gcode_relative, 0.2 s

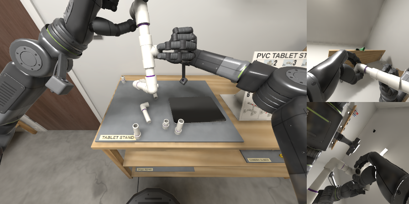R 421 -12 322, -46 87 19, -75 -49 44, 21, tips 15 28 124, 24 63 125, 6 65 125, -11 43 56, -22 42 51. L 446 30 397, 48 -87 -10, 21 22 -95, 24, tips 16 -29 123, 25 -69 125, 6 -66 124, -10 -42 56, -22 -42 51. Base. Head 0 35. Camera 169 1 410, 71 0 -71, 0 -100 0

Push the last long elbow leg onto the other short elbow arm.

T1 G91 G1 X0.0 Y0.0 Z0.0 A0.0 B0.0 C0.0 S21.9
T1 M100 (thumb) 0.1 -4.6 0.8
T1 M100 (index) 0.0 1.5 0.0
T1 M100 (middle) 0.1 2.0 0.5
T2 G91 G1 X0.0 Y0.0 Z0.0 A0.0 B0.0 C0.0 S9.2
T2 M100 (thumb) -0.1 2.6 1.1
T2 M100 (index) -0.1 -1.8 0.5
T2 M100 (middle) -0.3 -1.4 0.2
